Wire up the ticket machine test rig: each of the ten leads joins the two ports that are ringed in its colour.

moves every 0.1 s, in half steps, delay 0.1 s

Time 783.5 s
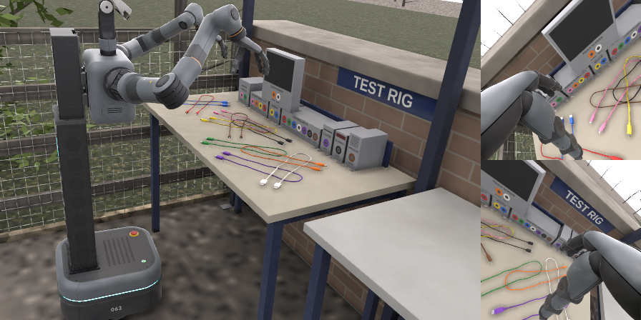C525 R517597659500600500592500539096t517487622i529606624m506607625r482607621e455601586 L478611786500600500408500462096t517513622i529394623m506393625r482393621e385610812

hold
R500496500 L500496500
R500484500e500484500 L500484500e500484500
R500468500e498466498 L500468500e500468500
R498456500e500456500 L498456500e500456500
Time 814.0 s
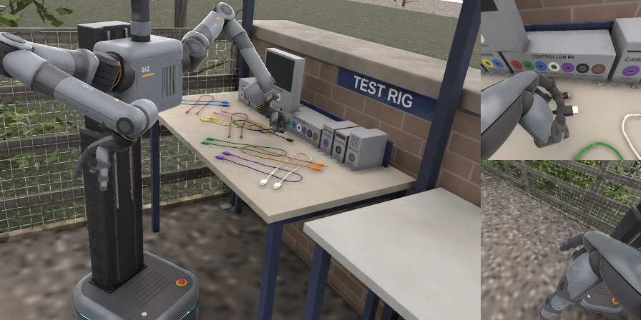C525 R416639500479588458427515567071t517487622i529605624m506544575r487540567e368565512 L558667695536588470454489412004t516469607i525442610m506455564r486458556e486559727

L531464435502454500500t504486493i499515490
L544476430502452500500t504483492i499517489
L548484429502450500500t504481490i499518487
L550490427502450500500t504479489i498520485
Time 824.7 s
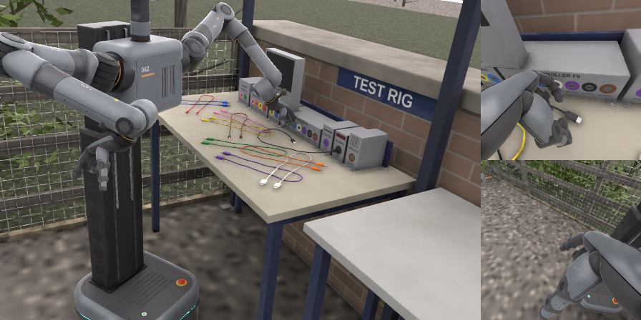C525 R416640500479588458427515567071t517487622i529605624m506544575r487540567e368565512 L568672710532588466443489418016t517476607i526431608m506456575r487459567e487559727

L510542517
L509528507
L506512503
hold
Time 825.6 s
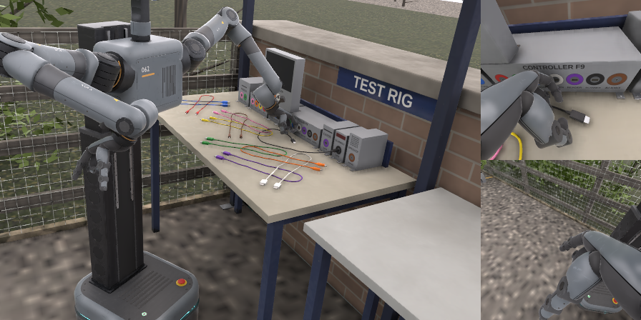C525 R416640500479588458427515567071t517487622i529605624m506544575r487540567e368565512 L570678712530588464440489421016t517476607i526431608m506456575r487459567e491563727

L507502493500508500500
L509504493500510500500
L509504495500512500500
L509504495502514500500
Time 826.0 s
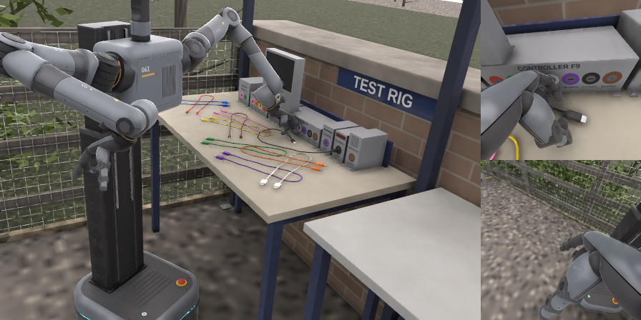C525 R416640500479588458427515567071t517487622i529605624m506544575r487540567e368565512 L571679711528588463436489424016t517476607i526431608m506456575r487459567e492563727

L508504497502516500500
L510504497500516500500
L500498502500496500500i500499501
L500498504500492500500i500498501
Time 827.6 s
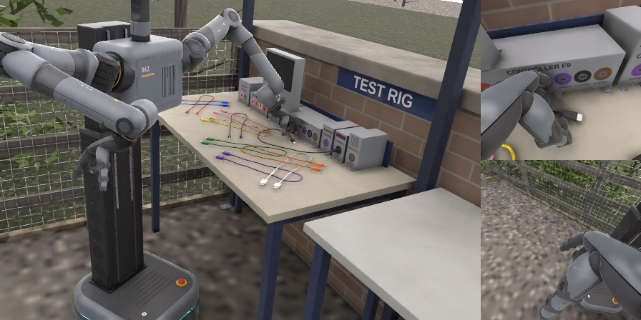C525 R416640500479588458427515567071t517487622i529605624m506544575r487540567e368565512 L572679709525589461428489431016t517476607i526433609m506456575r487459567e493564727

Li500496501
hold
L502498504
L497492506500502500500
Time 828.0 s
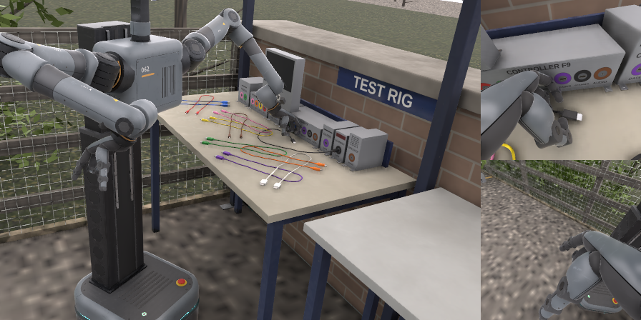C525 R416640500479588458427515567071t517487622i529605624m506544575r487540567e368565512 L572679709524589461428489431016t517476607i526431609m506456575r487459567e493564726

L493486507500506500500
L487488509500510502500
L485494508500512502500
L485504506i500501499
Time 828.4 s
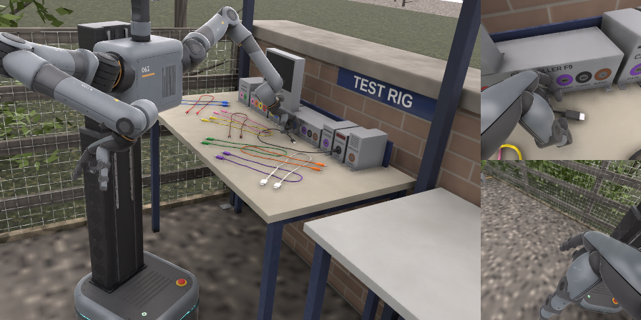C525 R416640500479588458427515567071t517487622i529605624m506544575r487540567e368565512 L570677711522589460425489435017t517476607i526429610m506456575r487459567e490561727

L492506503498504500500i500502499
hold
L500502500500502500500i500502500
hold
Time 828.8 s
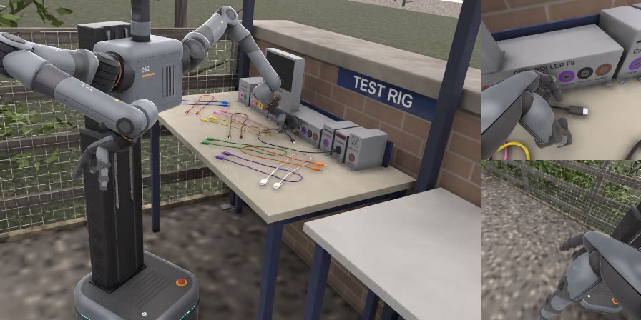C525 R416640500479588458427515567071t517487622i529605624m506544575r487540567e368565512 L568678712521589459423489437017t517477607i526430609m506456575r487459567e490562727

L498500500
L500500500500498502500i500499500
L500500500502492502500i500499500
L502500502502486502500
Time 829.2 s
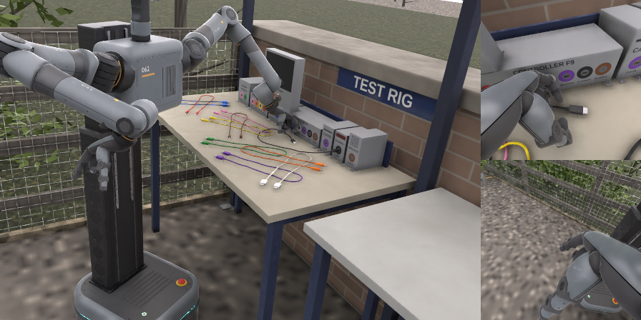C525 R416640500479588458427515567071t517487622i529605624m506544575r487540567e368565512 L568678712520589459424488437016t517476607i526431609m506456575r487459567e490561727

L502500502504480502500
L504500502504474504500
L506500503504472504500
L504500502506470505500
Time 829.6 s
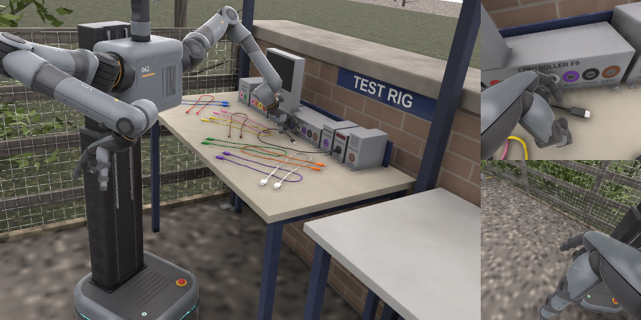C525 R416640500479588458427515567071t517487622i529605624m506544575r487540567e368565512 L569678712524590464433488426017t517476607i526431609m506456575r487459567e491562727

L504500502505470507500
L504502502505470507500
L506502503506468505500
L506502503506468505500
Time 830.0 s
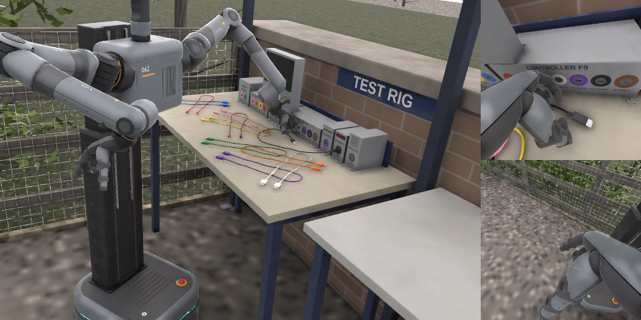C525 R416640500479588458427515567071t517487622i529605624m506544575r487540567e368565512 L570678713527593475455489411017t517476607i526431609m506456575r487459567e494565726

L506500505504470504500
L506500503504474504500
L506502505504476504500
L504502502504482504500
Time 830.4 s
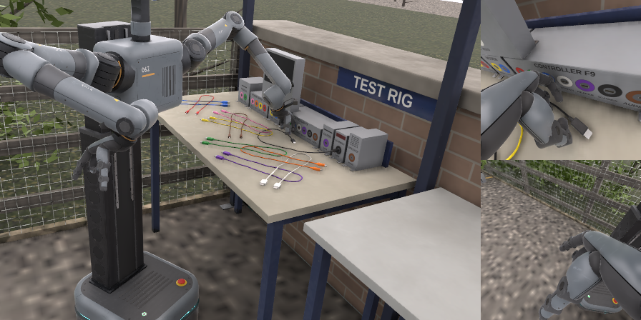C525 R416640500479588458427515567071t517487622i529605624m506544575r487540567e368565512 L571679714528594484476491403017t517476607i526431609m506456575r487459567e498568725

L506500505502488502500
L504506502
L502512502500498500500
L500518502
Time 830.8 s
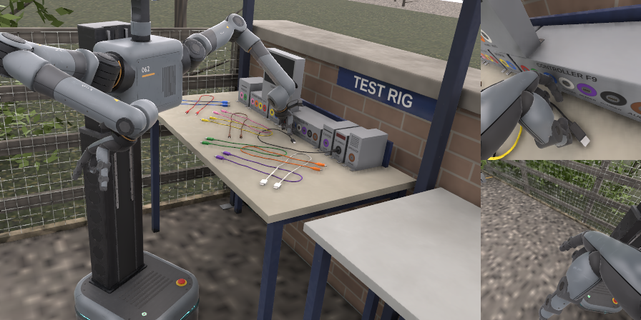C525 R416640500479588458427515567071t517487622i529605624m506544575r487540567e368565512 L572680715528595487484491402017t517476607i526431609m506456575r487459567e500570724

L500518500
L500516500
L500512500
L500508500
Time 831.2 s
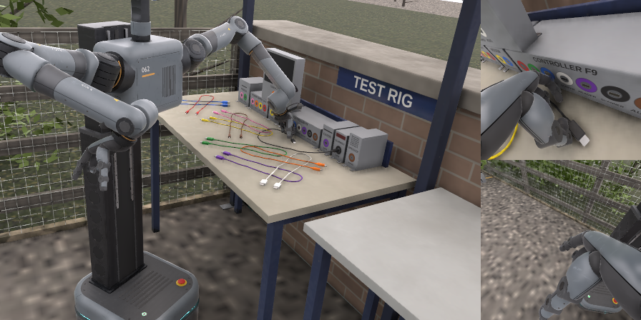C525 R416640500479588458427515567071t517487622i529605624m506544575r487540567e368565512 L572683715528595487484491402016t517476607i526431609m506456575r487459567e502571724

L500506500
L500506500
Lt499501501
L498506498
L494506495t499501502
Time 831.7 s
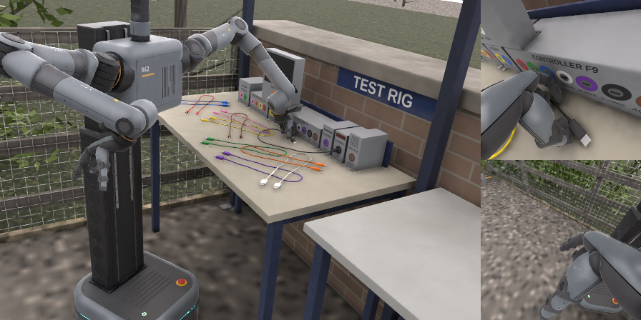C525 R416640500479588458427515567071t517487622i529605624m506544575r487540567e368565512 L572684715528595487484491402016t518476607i526431609m506456575r487459567e502572724

L489506493
L481506488
L473506485
L470500483
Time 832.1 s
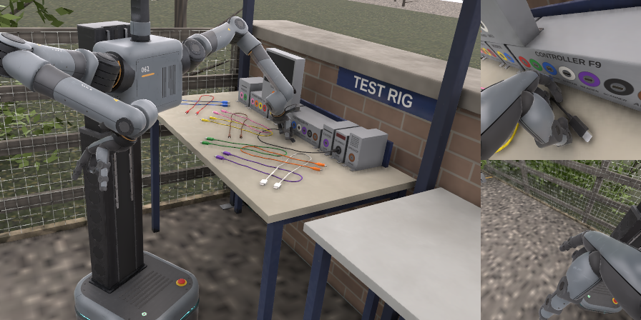C525 R416640500479588458427515567071t517487622i529605624m506544575r487540567e368565512 L569685713528595487484491402017t517477608i526431609m506456575r487459567e501571724

L466498482t500500499
L466498482
L468500482
L471502485
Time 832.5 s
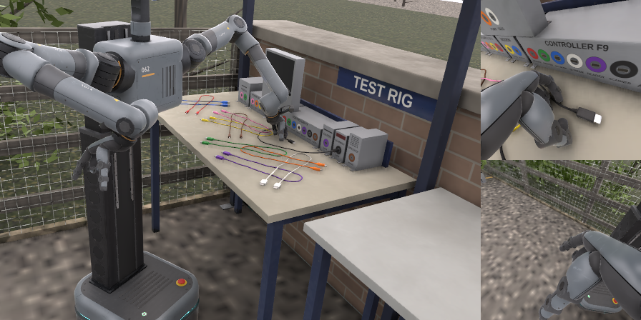C525 R416640500479588458427515567071t517487622i529605624m506544575r487540567e368565512 L562684710528595487484491402017t517477608i526431609m506456575r487459567e500570724

L477502487
L483500490
L490494495498500498500
L498484502495502489500
